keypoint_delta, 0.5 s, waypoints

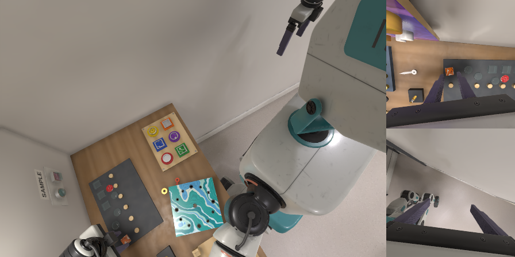R 360 611 634, 0 100 0, 70 0 71, 128. L -310 774 -103, 0 100 0, -68 0 73, 40. Base. Camera 835, -6 92 39, 100 6 0

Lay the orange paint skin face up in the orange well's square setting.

R500501500 L499539495499501498499500499 B500500500
